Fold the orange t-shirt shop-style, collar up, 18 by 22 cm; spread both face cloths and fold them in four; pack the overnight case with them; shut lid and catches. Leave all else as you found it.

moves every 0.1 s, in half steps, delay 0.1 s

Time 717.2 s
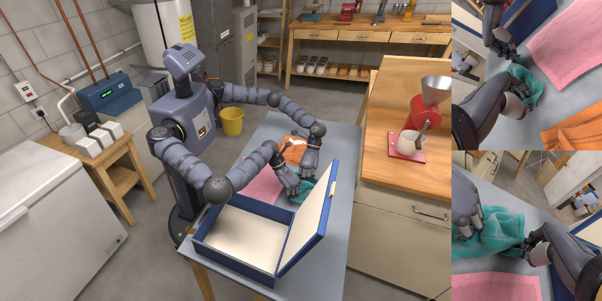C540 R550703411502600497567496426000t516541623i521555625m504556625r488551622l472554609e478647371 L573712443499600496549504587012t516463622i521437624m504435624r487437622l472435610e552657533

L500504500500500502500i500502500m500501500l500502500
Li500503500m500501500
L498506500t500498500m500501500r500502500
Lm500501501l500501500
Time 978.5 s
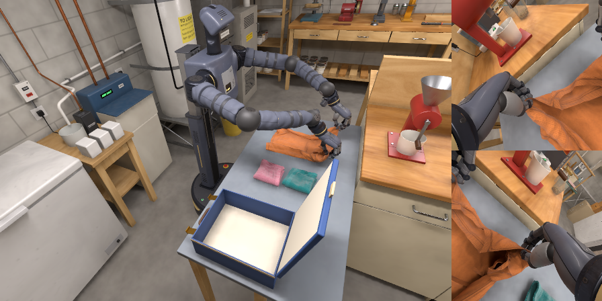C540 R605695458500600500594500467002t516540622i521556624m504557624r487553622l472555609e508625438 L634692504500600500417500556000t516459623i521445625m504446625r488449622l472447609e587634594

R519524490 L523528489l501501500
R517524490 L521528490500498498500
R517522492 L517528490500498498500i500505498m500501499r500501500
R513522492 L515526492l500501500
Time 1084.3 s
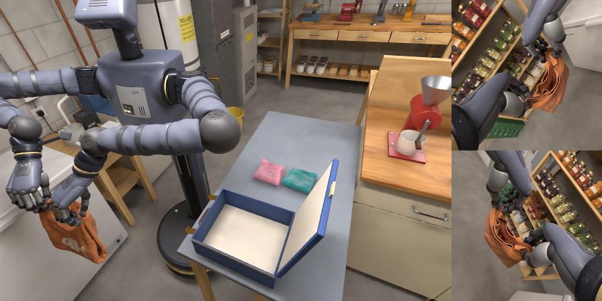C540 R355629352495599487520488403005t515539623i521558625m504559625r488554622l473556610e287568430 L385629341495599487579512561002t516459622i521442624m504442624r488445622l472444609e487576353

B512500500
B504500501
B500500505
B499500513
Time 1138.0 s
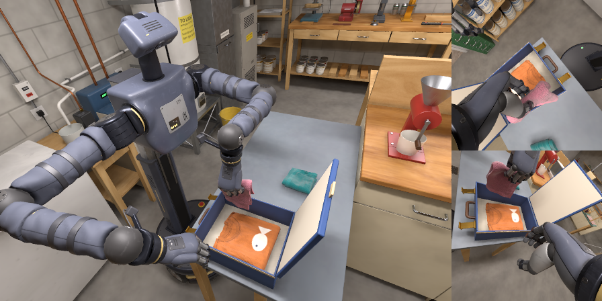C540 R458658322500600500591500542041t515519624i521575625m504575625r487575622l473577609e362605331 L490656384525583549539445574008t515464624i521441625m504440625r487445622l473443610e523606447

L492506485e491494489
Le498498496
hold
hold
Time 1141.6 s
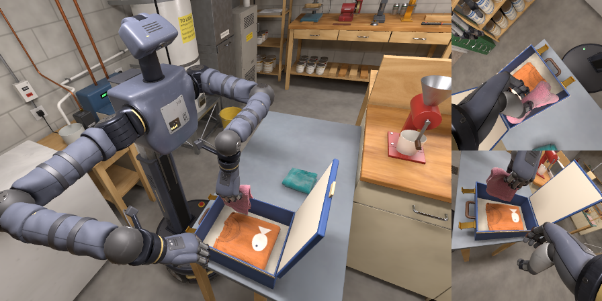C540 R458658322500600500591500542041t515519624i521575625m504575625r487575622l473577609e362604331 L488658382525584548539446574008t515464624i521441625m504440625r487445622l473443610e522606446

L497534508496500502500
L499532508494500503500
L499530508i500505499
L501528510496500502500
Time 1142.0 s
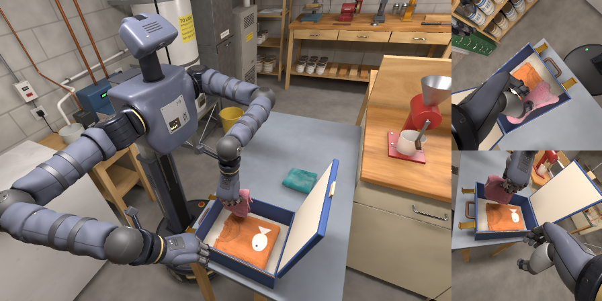C540 R458658322500600500591500542041t515519624i521575625m504575625r487575622l473577609e362604331 L488666383523586545540449576008t515464623i521441625m504440625r487445622l473443610e525612449

L503524510496500502500l500501500
L505524511496500502500t501492498
L506522513494500503500r500501500
L508522513m500503499
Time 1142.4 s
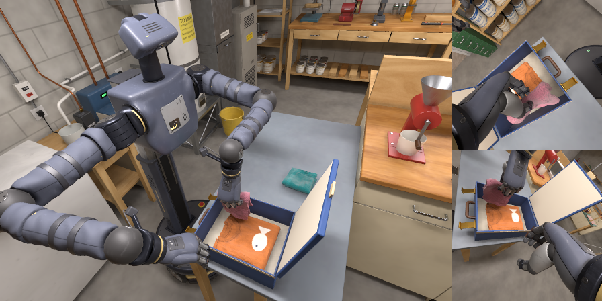C540 R458658322500600500591500542041t515519624i521575625m504575625r487575622l473577609e362604331 L488671385522587543541451577008t515464624i521441625m504440625r487445622l472443610e526615452

L506522513496500502500
L505520509496500502500
L503518506496500502500i499506498
L498518498496500500500
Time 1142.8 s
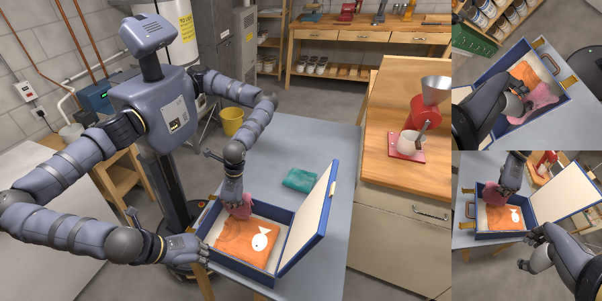C540 R458658322500600500591500542041t515519624i521575625m504575625r487575622l473577609e362604331 L489676387521589540541455579008t515464624i521441626m504440625r487445622l472444610e528618456

L495516491496500500500
L492512485496500502500
L490512481
L490512479496500500500
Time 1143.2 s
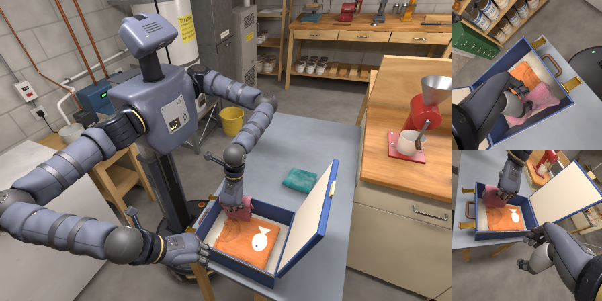C540 R458658322500600500591500542041t515519624i521575625m504575625r487575622l473577609e362604331 L488680385519590538542457580008t515463624i521441625m504440625r487445622l472444610e527621455

L490512479496500500500
L490512481
L488512481496500502500
L490512481
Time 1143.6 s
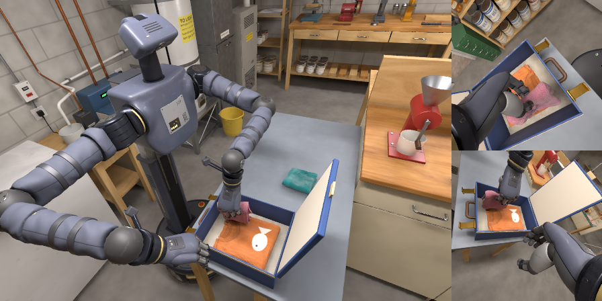C540 R458658322500600500591500542041t515519624i521575625m504575625r487575622l473577609e362604331 L486682381519591537542459581008t515463624i521441625m504440625r487445622l472444610e525623452

L490512481496500502500
L490512481e488502487
L490512481496500500500t501492498e488502487
L490514481496500500500e489506489
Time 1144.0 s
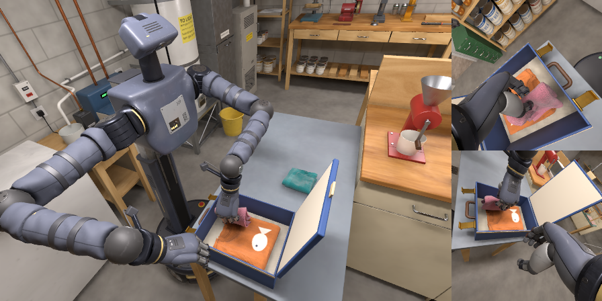C540 R458658322500600500591500542041t515519624i521575625m504575625r487575622l473577609e362604331 L484685377517592535543461582008t515463624i521441625m504440625r487445622l472444610e523624450

L490516481496500502500r500501499l500501500
L492516483
L490518483496500500500
L490518483496500500500
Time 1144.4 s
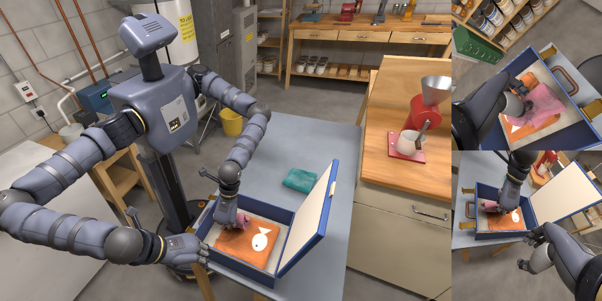C540 R458658322500600500591500542041t515519624i521575625m504575625r487575622l473577609e362604331 L482688372516593533543463582008t515463624i521441626m504440625r487446621l472444610e520626447

L492518485496500502500
L492518487496500502500
L493516489
L495516489496500500500
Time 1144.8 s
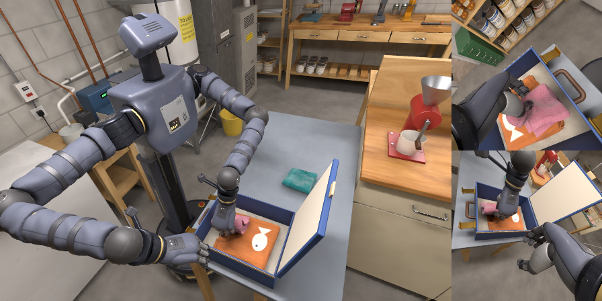C540 R458658322500600500591500542041t515519624i521575625m504575625r487575622l473577609e362604331 L480693369515594530543466583008t515463624i521441626m504440625r487446621l472445610e517629445

L495516489496500502500
L495516491496500502500
L493516491496500502500e490520499
L495516491e488524501
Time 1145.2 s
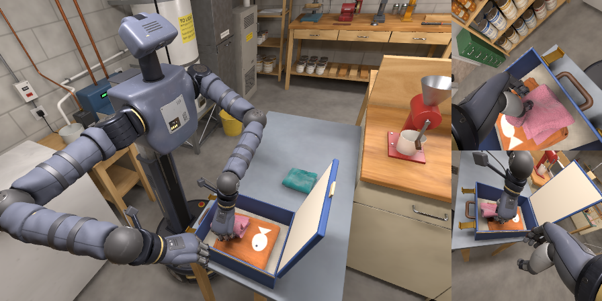C540 R458658322500600500591500542041t515519624i521575625m504575625r487575622l473577609e362604331 L479696366514595528544468584007t515463624i521440626m504440625r487446621l472445610e515631444

L495516493496500500500e488526501
L497514494496500500500m500504499
L498514496
L498512496498500502500
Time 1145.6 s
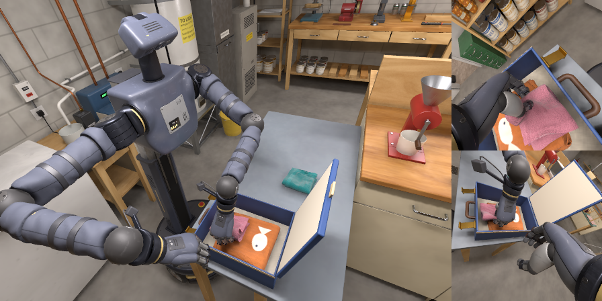C540 R458658322500600500591500542041t515519624i521575625m504575625r487575622l473577609e362604330 L478699365514596526544470585007t515463624i521440626m504440625r487446621l472445610e513636445

L498512496496500502500t501492498
L498512496r500501500
L500512498498500500500i500507498
L498512498498500500500l500501500
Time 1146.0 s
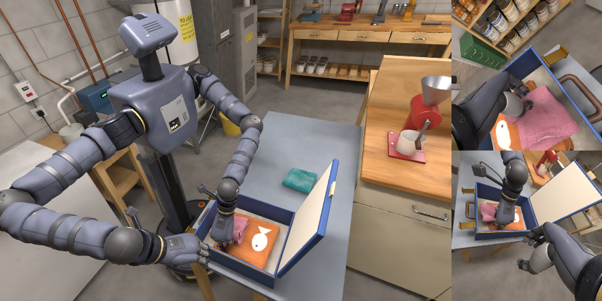C540 R458658322500600500591500542041t515519624i521575625m504575625r487575622l473577609e362604330 L477702364513596525544472585007t515462624i521440626m503440626r487446621l472445610e512638445

L498512498m501505498
L498508498498500502500t501492497
hold
hold
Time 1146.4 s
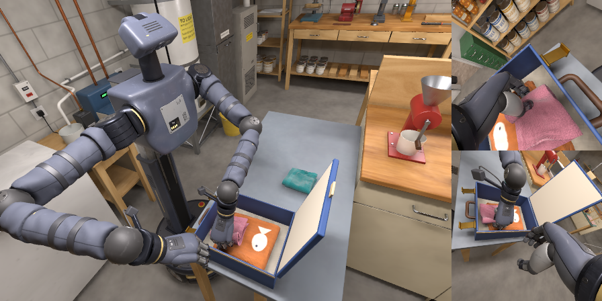C540 R458658322500600500591500542041t515519624i521575625m504575625r487575622l473577609e362604330 L477704363512596524545473585007t515462624i521440626m504440626r487447621l472446610e511639445

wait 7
L500500500498500500500t501492498
L500498500496500500500t500497499i500504499m500502499r500497500l500496500
L500498502496500502500t500503500i500500499m500499499r500493500l499493500
L502500502496500502500t500506501i500497500m500497500r501491500l500490500
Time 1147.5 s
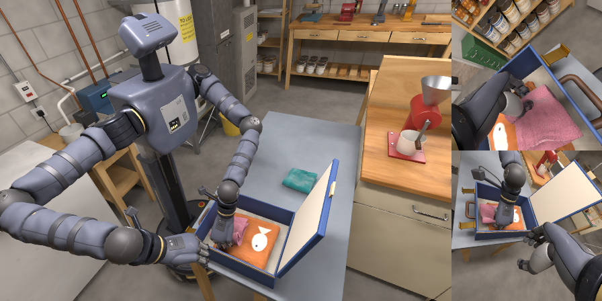C540 R458658322500600500591500542041t515519624i521575625m504575625r487575622l473577609e362604330 L477704363512597522545475586007t515463624i521440626m504440626r487446621l472445610e512639445

L502500502496500502500t500507500i500496499m500496499r501492500l500492500
L500498500496500502500t500507501i500496500m500496500r500495500l501494500
L500498500494500503500t500508500i500496499m500496499r500495500l500495500
L500498500t500504500i500496500m500497500r500496500l500496500
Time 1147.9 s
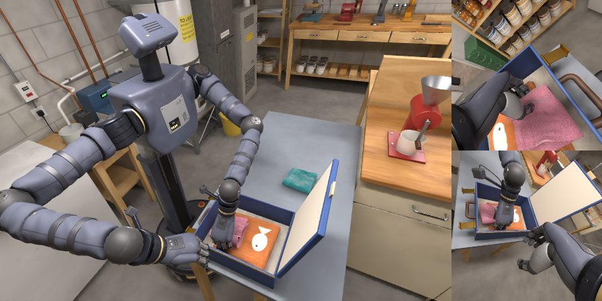C540 R458658322500600500591500542041t515519624i521575625m504575625r487575622l473577609e362604330 L477704363510598520545478587019t515470624i521436625m504436625r488436621l472435610e513640447

L500498500496500502500t500503500i500496500m500496500r500495500l500495500
L500496500494500503500
L500494500491500505500
L500492500489500505500
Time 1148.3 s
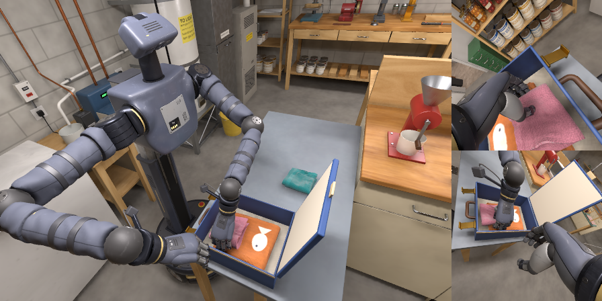C540 R458658322500600500591500542041t515519624i521575625m504575625r487575622l473577609e362604330 L477704363508598516546482587028t515475624i521432625m504432625r488431621l472429610e514641449

L500492500487500508500
L500492500485500508500
L498490498485500508500
L500490498485498508500
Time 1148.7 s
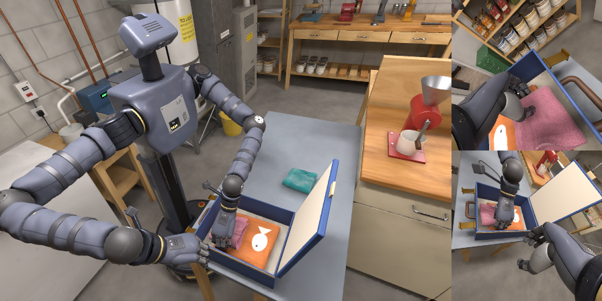C540 R458658322500600500591500542041t515519624i521575625m504575625r487575622l473577609e362604330 L476702362503600506546493588029t515475624i521431625m504431625r487430621l472429610e516643453

L500490498487500508500
L500490500487500508500
L498486498491500505500
L498486498494500503500i500501500m500501500r500501500l500501500
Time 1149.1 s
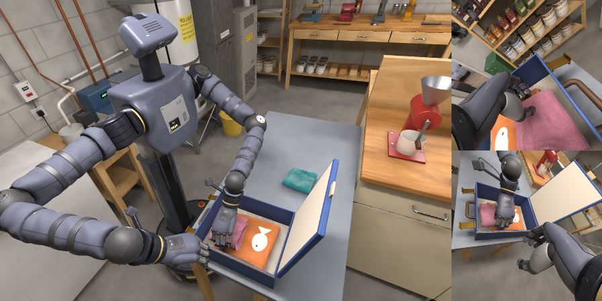C540 R458658322500600500591500542041t515519624i521575625m504575625r487575622l473577609e362604330 L476700361498600495546505589029t515475624i521431625m504431625r487430621l472429610e518646458

L498484496496500502500
L500484498t500499500
L500482500498500502500e508488501
L500480502
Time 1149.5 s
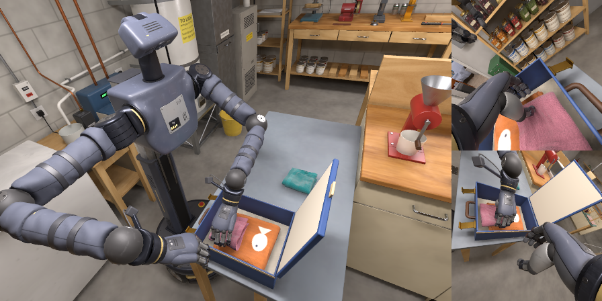C540 R458658322500600500591500542041t515519624i521575625m504575625r487575622l473577609e362604330 L476696361496600492546509589028t515475624i521432625m504432625r487431621l472429610e519646459

L502478502504500498500
L504474504507500495500t500501500i500499500m500499500r500499500l500499500
L504470504509500495500
L507468505511500495500
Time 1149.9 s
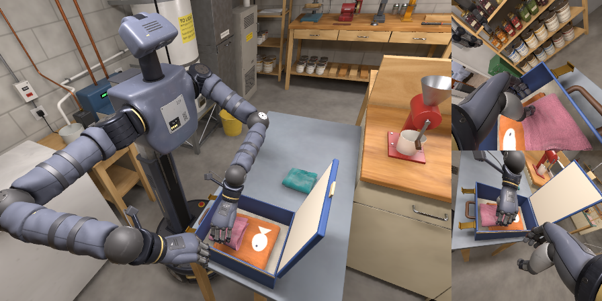C540 R458658322500600500591500542041t515519624i521575625m504575625r487575622l473577609e362604330 L476692361497600494546506589027t515474624i521432625m504432625r487431621l472429610e520642458

L507466505513500494500t500501500i500499500
L507466507511500493500t500501500i500499500m500499500r500499500l500499500
L507468509511500493500
L509472511511500495500t500502500i500498500m500498500r500498500l500498500
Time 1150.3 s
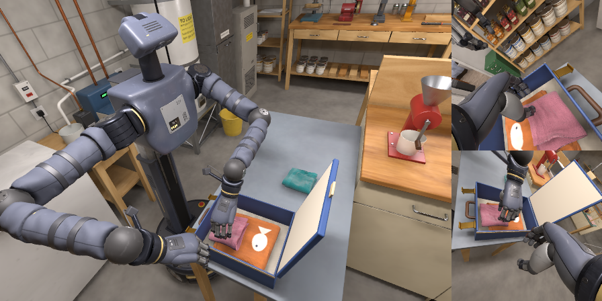C540 R458658322500600500591500542041t515519624i521575625m504575625r487575622l473577609e362604330 L478685363501600503546497589030t515476624i521431625m504431625r487430621l472428610e522636455

L514474513511502495500
L518476516511502495500t500502500i500498500m500498500r500498500l500498500
L518478520511500495500
L521478522511500493500t500502500i500498500m500498500r500498500l500498500
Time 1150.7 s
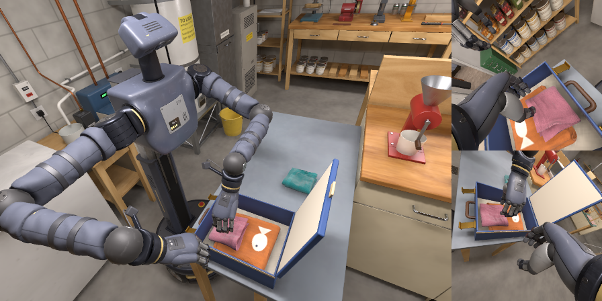C540 R458658322500600500591500542041t515519624i521575625m504575625r487575622l473577609e362604331 L481679366506599511546487588034t515477624i521429625m504429625r487428621l472427610e523630453

L523480524511502493500
L523480524511502495500t501503500i500498500m500498500r500498500l500498500
L521480522511500495500
L518480520511500495500
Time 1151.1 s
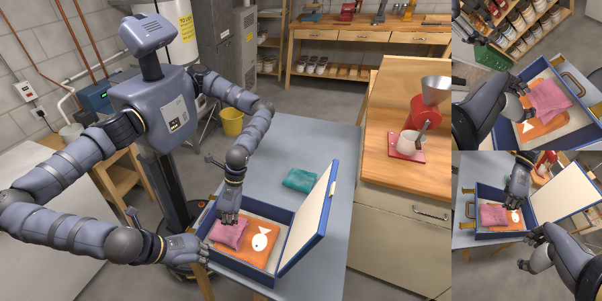C540 R458658322500600500591500542041t515519624i521575625m504575625r487575622l473577609e362604331 L485675371510598519546478586037t515479624i521427625m504427625r487426622l472425610e525626454

L512488513
L505496506
hold
hold
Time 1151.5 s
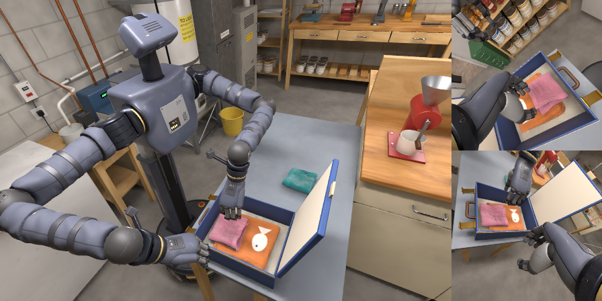C540 R458658322500600500591500542041t515519624i521575625m504575625r487575622l473577609e362604331 L488672374513596524545473585040t515481624i521426625m504426625r487425622l472424610e526623454

L524500519502502500500l500499500
L551500538i500499500m500499500r500499500e529492543
L562500549
L562500549t500501500l500499500
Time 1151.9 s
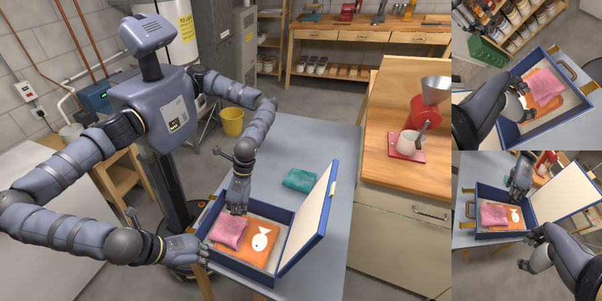C540 R458658322500600500591500542041t515519624i521575625m504575625r487575622l473577609e362604330 L495672379513596525546472584040t515481624i521426625m504425625r487425622l472423610e529623459

L560500549
L558500548502502498500i500499500m500499500r500499500
L558500546
L560500546t500501500l500499500
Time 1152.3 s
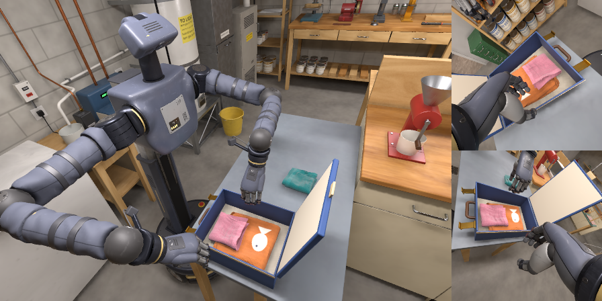C540 R458658322500600500591500542041t515519624i521575625m504575625r487575622l473577609e362604331 L508672390514596525547471584042t515482624i521425625m504425625r487424622l472422610e535623471

L560502546
L557506544502502500500i500499500m500499500r500499500
L557510538e511492541
L554512534t500501500l500499500e508494537
